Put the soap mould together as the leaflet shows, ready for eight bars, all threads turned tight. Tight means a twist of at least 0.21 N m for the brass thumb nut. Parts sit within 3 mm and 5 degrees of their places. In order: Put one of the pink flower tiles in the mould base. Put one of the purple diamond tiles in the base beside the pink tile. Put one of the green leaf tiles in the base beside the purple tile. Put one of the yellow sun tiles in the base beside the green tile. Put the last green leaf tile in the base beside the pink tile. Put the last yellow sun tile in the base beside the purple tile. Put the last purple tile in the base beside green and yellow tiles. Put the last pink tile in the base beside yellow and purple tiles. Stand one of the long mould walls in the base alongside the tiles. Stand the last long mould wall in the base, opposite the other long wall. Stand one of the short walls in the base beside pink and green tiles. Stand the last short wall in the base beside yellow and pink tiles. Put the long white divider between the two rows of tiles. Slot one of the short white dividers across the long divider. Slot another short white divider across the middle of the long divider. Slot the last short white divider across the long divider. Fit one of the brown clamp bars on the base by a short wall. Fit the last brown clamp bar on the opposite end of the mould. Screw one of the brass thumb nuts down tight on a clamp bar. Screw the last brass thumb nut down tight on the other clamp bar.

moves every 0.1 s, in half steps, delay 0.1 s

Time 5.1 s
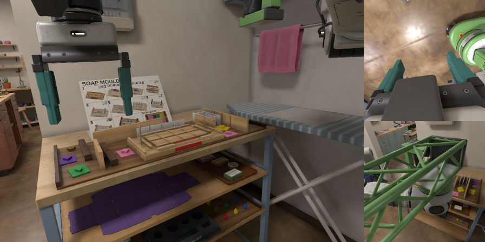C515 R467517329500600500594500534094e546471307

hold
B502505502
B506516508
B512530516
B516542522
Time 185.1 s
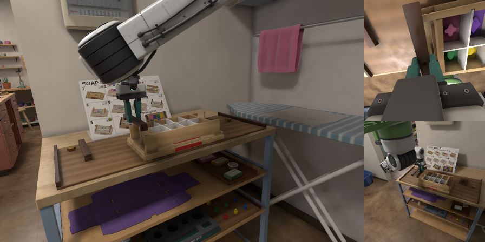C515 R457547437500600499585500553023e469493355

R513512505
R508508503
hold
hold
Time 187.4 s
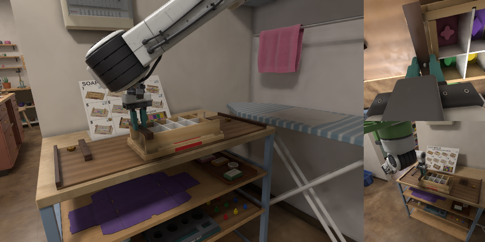C515 R459556438500600500585500553023e471496356

hold
hold
hold
R500500500500500500511
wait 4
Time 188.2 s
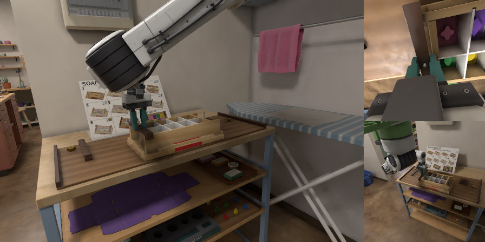C515 R459556438500600500585500553034e471496356

hold
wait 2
R502488499
R502476499
R500466500
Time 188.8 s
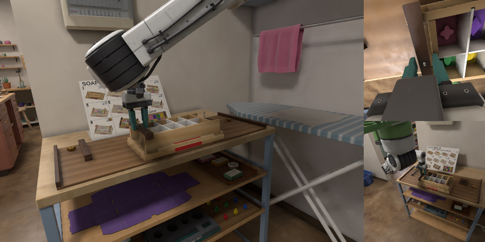C515 R459554438500600500585500553034e471496356

R500466500
R500470500
R500478500
R500488500
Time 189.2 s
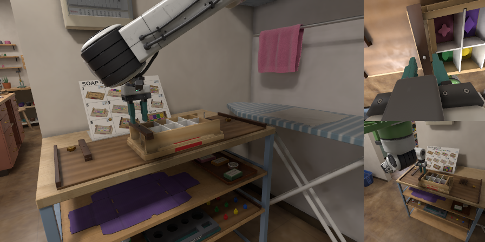C515 R459548438500600500585500553034e470493356

hold
hold
hold
B505504500
B513510500
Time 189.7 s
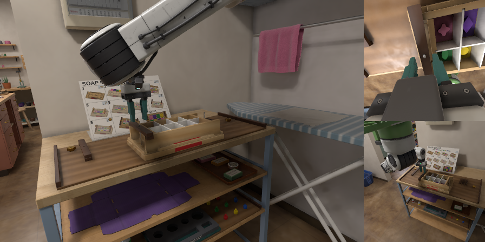C515 R458547438500600500585500553034e469493356

B522516500
B527520501
B530522501
B529522500
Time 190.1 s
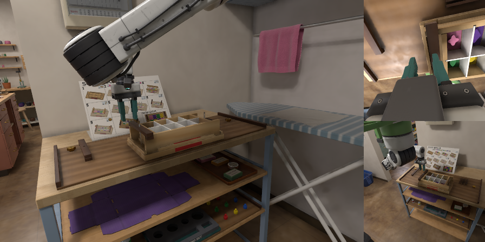C515 R445547443500600500585500553034e456493361

B526519500
R502498499 B519514500
B510508500
hold
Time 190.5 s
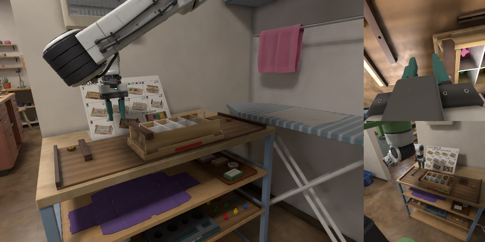C515 R435547447501600500585500553034e446493365

hold
hold
hold
R483518497
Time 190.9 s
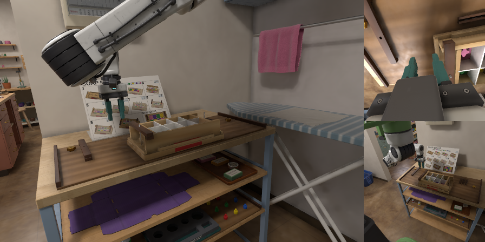C515 R435547447500600500585500553034e446493365

R462538493500500500505
R429554484
R400560480
R385560476
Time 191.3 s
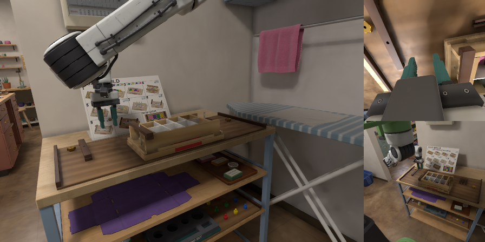C515 R422557444501600500585500553039e447495365

R389558479e492492526
R413544483e492492526
R442530489e496494520
R473516495
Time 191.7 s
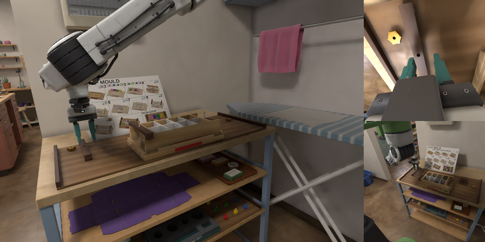C515 R403567440501600500585499553039e445494371

hold
hold
hold
hold
R500506500501498502500
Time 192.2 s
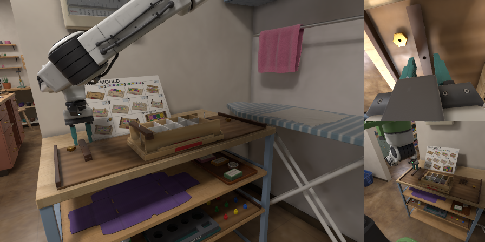C515 R402568440500600500585500553039e445493371

R500514500
R500522500
R500524500500500500461
R500520500
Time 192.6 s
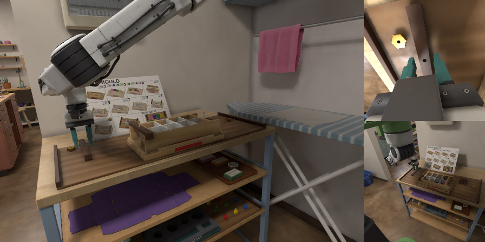C515 R402572440500600500584500554039e446495372

R500512500
hold
hold
hold
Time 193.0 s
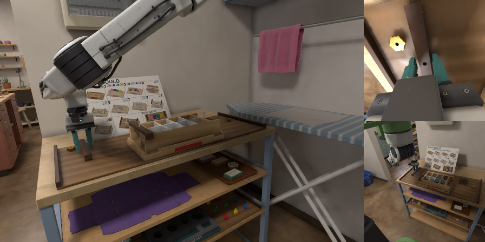C515 R402574440500600500584500554025e447496372

hold
hold
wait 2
R516476506
R536450512
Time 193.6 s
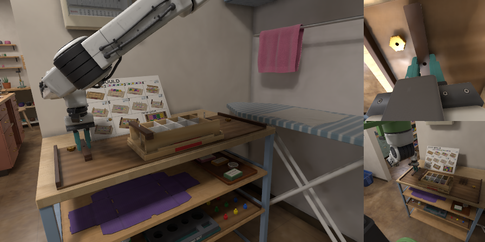C515 R402573440500600500584500554023e447496372

R569430521
R595422529e495488476
R613418536e494488487
R621418537e494490501
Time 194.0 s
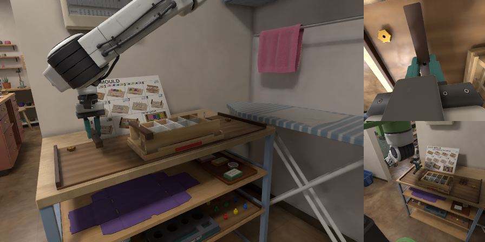C515 R418559445499600500584501554023e446494367

R623426538e496496515
R624434540e497500528
R624452540e501506539
R624468540e496498548
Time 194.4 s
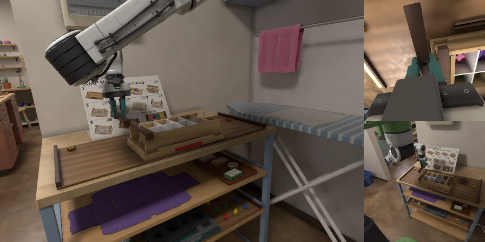C515 R443544453499600500584501554023e445494372

R623484538e493490556
R621494537e492484563
R621502539e498488572
R621506539e510504579
